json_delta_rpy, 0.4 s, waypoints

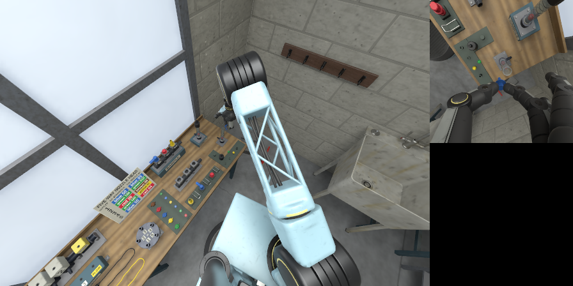R 666 473 254, 3 6 -100, 66 75 6, 8, tips 0 -17 175, 30 97 175, 0 14 177, -30 97 175. Base. Head 27 59. Camera 0 234 1172, 46 23 -86, 45 -89 0

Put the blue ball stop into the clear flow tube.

{"arm": {"position": {"x": 1.4, "y": 26.2, "z": -4.3}, "rotation": {"roll": 0.1, "pitch": 0.1, "yaw": 0.0}, "grip": 0.00, "thumb": {"thumb_x": 0.0, "thumb_y": 7.5, "thumb_z": -3.0}, "index": {"index_x": 0.0, "index_y": -3.4, "index_z": 0.8}, "middle": {"middle_x": 0.0, "middle_y": -12.8, "middle_z": -5.3}, "ring": {"ring_x": 0.0, "ring_y": -3.4, "ring_z": 0.8}}, "base": {"forward": -0.1, "left": 0.0, "turn_left": 0.0}, "head": {"pan": -0.1, "tilt": 0.0}}
